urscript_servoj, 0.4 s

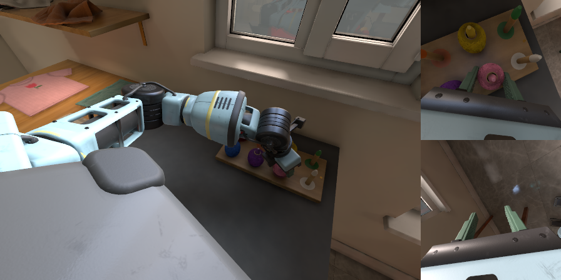R joints 88 84 -121 132 -2 -47 5, 312 -376 655, 48 0 -87, -87 1 -48, 60. L joints 99 39 -81 102 -124 70 45, 585 147 797, 40 -16 -90, -35 -94 1, 53. Torso joints 361. Base. Head 46 46. Camera 186 58 1263, 49 50 -72, 72 -70 0
servoj([1.5405, 1.4714, -2.1070, 2.3030, -0.0400, -0.8153, 0.0896]) # right
rq_move(115) # right
servoj([1.7341, 0.6805, -1.4122, 1.7875, -2.1676, 1.2229, 0.7919]) # left
rq_move(131) # left
set_torso([0.361])
set_base([0.000, 0.000, 0.0000])
set_head([0.7994, 0.7985])

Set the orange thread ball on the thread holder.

servoj([1.7384, 0.6812, -1.4093, 1.7905, -2.1631, 1.2284, 0.7916]) # left
rq_move(106) # left
